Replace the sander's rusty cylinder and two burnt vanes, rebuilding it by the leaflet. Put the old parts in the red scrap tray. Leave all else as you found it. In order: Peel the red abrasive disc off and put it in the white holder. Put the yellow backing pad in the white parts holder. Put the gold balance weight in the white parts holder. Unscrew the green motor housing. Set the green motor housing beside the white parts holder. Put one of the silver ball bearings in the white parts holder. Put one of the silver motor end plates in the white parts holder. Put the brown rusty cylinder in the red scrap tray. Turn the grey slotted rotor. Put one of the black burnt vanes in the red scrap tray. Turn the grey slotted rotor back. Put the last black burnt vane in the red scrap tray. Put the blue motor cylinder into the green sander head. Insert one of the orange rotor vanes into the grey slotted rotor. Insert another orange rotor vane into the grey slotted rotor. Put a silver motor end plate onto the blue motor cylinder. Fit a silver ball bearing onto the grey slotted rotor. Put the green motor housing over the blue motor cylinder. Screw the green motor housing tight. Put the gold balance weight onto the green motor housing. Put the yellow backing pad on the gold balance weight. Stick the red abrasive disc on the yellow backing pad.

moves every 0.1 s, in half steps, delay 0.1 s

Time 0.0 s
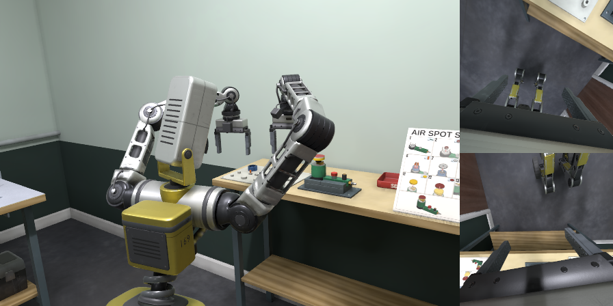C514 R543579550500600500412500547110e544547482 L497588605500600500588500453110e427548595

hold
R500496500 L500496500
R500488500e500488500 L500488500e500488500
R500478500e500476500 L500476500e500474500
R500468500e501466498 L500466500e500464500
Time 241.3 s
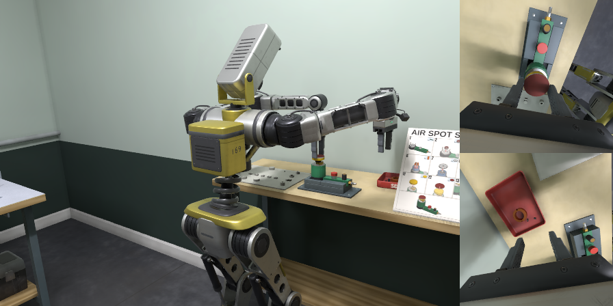C514 R648600624500600500426500433050e616546559 L583603631500600500436500423049e523551672

hold
hold
hold
L500500500
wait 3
L500500500500500500510
L500500500500500500506
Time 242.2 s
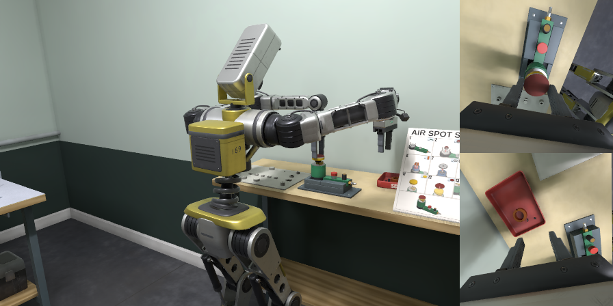C514 R648600625500600500426500433050e616546559 L583603631500600500436500423049e523551672

hold
hold
L500496500
L500488500
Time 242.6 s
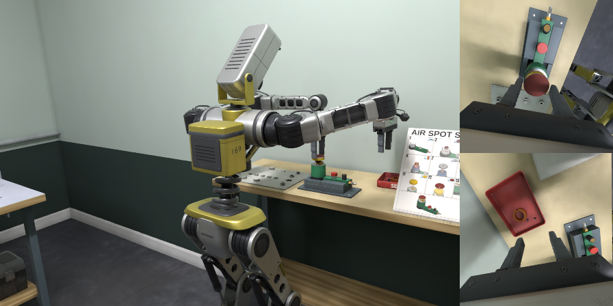C514 R648600625500600500426500433050e616546559 L583603631500600500436500423055e523551672

L500484500
hold
hold
L500500500500500500494
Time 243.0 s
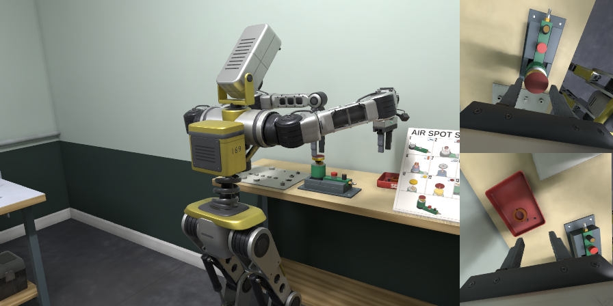C514 R648600625500600500426500433050e616546559 L583601631500600500436500423055e523549672

hold
L500500500500500500494
hold
L500500500500500500494
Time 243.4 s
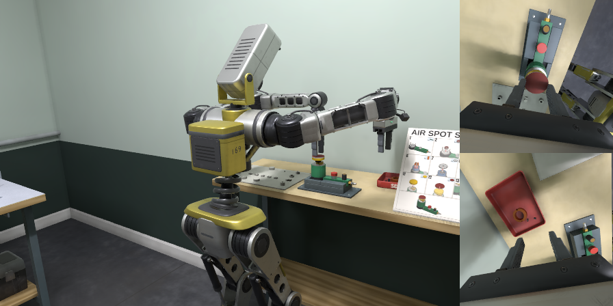C514 R648600625500600500426500433050e616546559 L583601631500600500436500423042e523549672

hold
L500500500500500500494
hold
L500500500500500500494
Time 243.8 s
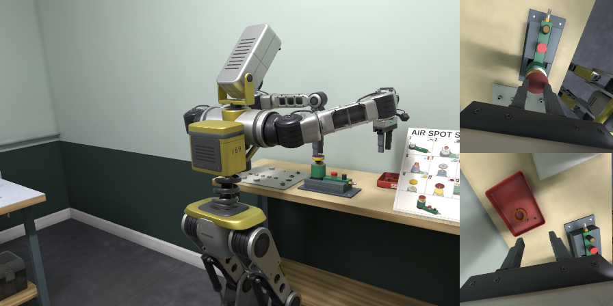C514 R648600625500600500426500433050e616546559 L583601631500600500436500423030e523549672

hold
L500500500500500500494
hold
L500500500500500500494
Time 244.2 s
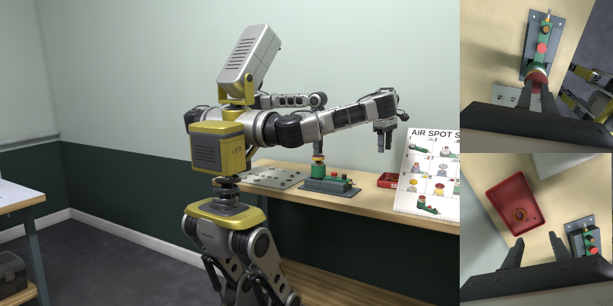C514 R648600625500600500426500433050e616546559 L583601631500600500436500424018e523549672

hold
L500500500500500500496
hold
L499500502500500500497
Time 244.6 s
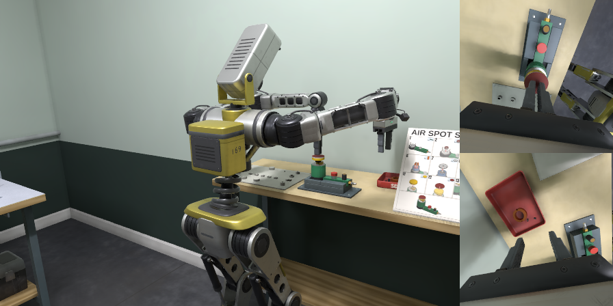C514 R648600625500600500426500433050e616546559 L583601631500600500436500423007e523549672

hold
hold
L501504498
L501510498
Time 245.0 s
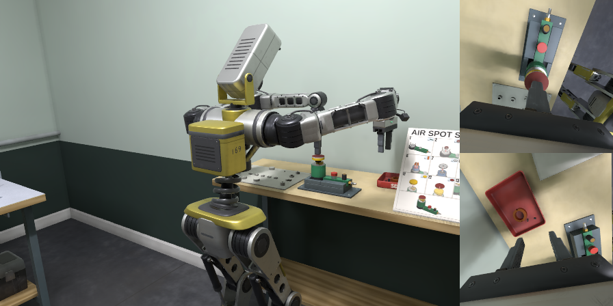C514 R648600625500600500426500433050e616546559 L583601631500600500436500423000e523549672

L500512500
L500510500
L500510500
L500512500
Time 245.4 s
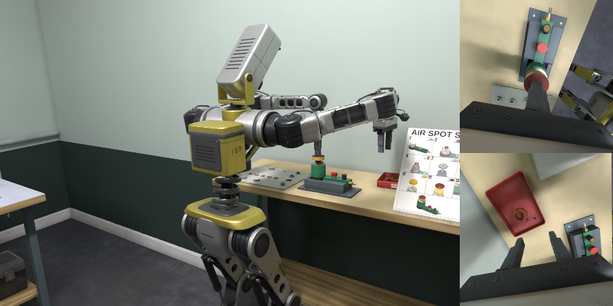C514 R648600625500600500426500433050e616546559 L583603631500600500436500423000e523550672

L500514500
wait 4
L500500500
L500484500
L500462500
L500446500
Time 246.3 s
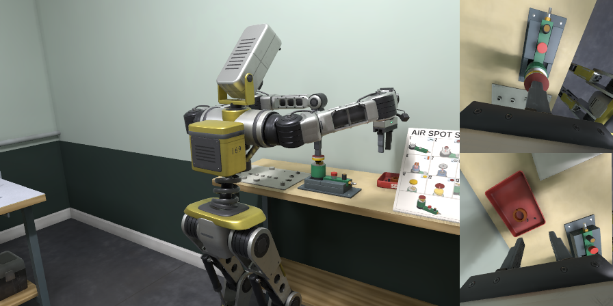C514 R648600625500600500426500433050e616546559 L583601631500600500436500423000e523550672

L500438500
L500438500500500500540
L500450500500500500540e496468492
L500468500500500500540
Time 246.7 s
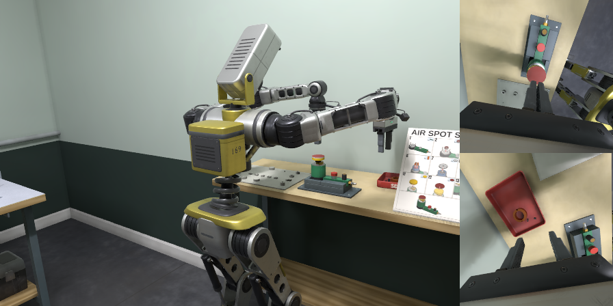C514 R648600625500600500426500433050e616546559 L583588631500600500436500424019e523544670

L500484500500500500540
hold
hold
hold
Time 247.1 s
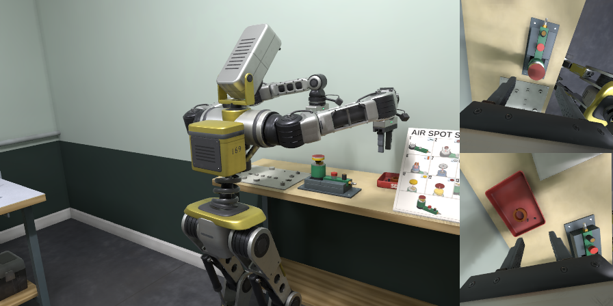C514 R648600625500600500426500433050e616546559 L583584631500600500436500424080e523541670

hold
hold
hold
hold
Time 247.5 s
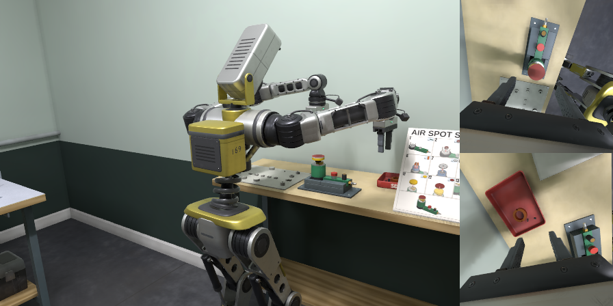C514 R648600625500600500426500433050e616546559 L583584631500600500436500424080e523541670

hold
hold
hold
hold
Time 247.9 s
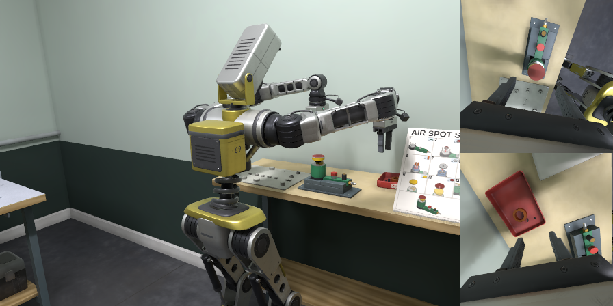C514 R648600625500600500426500433050e616546559 L583584631500600500436500424080e523541670

done
